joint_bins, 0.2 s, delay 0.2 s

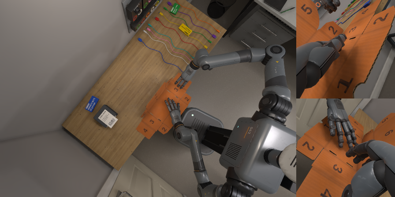R joints 12 73 -31 114 102 -52 -58, 455 -249 900, 2 7 -100, 20 98 7, 96, tips 17 -20 118, 30 113 120, 6 113 122, -19 113 118. L joints -6 25 -53 106 -9 -29 17, 423 -18 803, 29 -15 -94, -64 70 -31, 21, tips 58 -103 74, 32 -129 109, 6 -153 102, -22 -144 97. Torso joints 739. Base. Camera 583 71 2068, 3 -7 -100, -89 -46 0

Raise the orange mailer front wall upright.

140 116 113 129 107 130 146 255 128 128 128 128 125 129 128 127 128 128 128 128 100 135 126 147 111 126 136 74 129 128 128 128 127 127 128 128 128 128 128 128 127 128 128 128
